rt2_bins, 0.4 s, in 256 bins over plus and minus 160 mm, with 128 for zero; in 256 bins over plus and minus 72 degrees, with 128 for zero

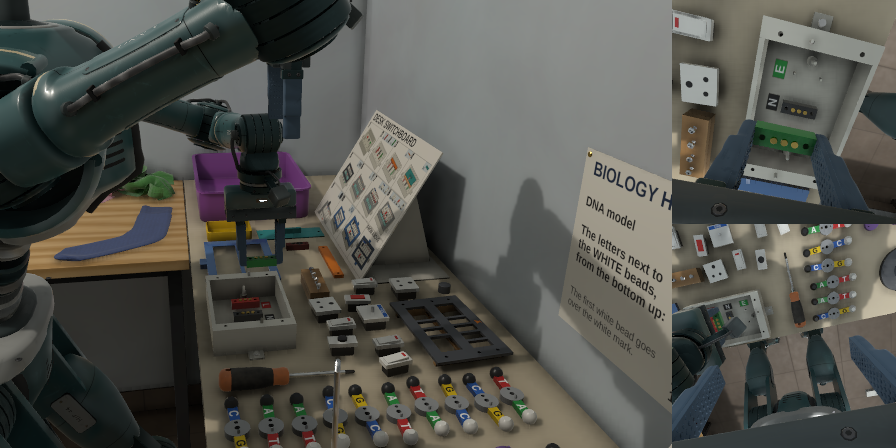R 349 -50 389, 0 0 -100, 0 -100 0, 110. L 340 105 126, 1 1 -100, -100 1 -1, 49. Base. Camera 203 -884 562, 24 90 -35, 97 -25 4

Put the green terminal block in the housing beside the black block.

0 128 128 128 128 128 128 0 113 102 90 128 128 128 170 128 128 128
